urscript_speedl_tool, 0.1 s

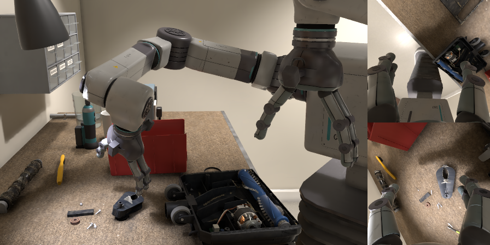R -149 377 777, -20 86 47, 78 43 -45, 123, tips 0 -71 145, 12 69 147, -12 69 147. L 189 205 526, 0 100 0, -74 0 68, 126, tips 0 75 145, 12 -74 147, -12 -74 147. Camera 486, 0 31 95, 100 0 0

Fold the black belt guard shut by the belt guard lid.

speedl(in_tool([0.002, 0.021, -0.016, 0.06, -0.14, -0.73]), a=5) # right
rq_move(7) # right
set_thumb([0.000, 0.000, 0.000]) # right
set_index([0.000, 0.000, 0.000]) # right
set_middle([0.000, 0.000, 0.000]) # right
speedl(in_tool([0.000, 0.000, 0.000, 0.00, 0.00, 0.00]), a=5) # left
rq_move(0) # left
set_thumb([0.000, 0.000, 0.000]) # left
set_index([0.000, 0.000, 0.000]) # left
set_middle([0.000, 0.000, 0.000]) # left
